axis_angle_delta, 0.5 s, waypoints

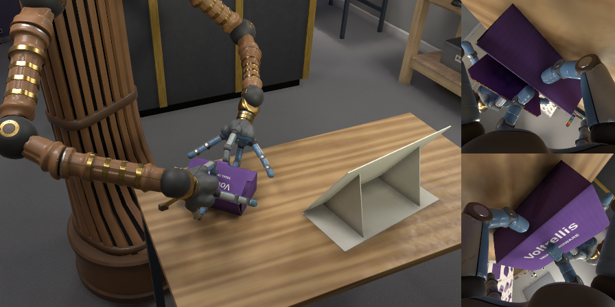R 617 -170 74, -17 71 -68, -15 67 73, 48, tips 0 -33 163, 146 0 158, -1 34 163, -146 0 157. L 586 -32 60, 19 -81 -55, -12 54 -83, 23, tips 0 21 162, 146 0 158, 0 -22 162, -146 0 157. Base. Camera 1301 -1022 1010, -47 66 -59, 82 58 0

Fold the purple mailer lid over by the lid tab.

right position: -0.2 0.7 -1.3; rotation: -0.97 -0.23 -0.01 7.1; gripper: 4.9; thumb: 0.0 0.0 0.0; index: 0.0 0.0 0.0; middle: 0.1 0.1 0.1; ring: 0.0 0.0 0.0
left position: -0.1 -0.1 -0.9; rotation: 0.92 0.33 -0.21 0.6; gripper: 0.8; thumb: 0.0 -0.1 0.0; index: 0.0 0.0 0.0; middle: 0.0 1.4 -0.7; ring: 0.0 0.0 0.0
base: 0.0 0.0 0.0
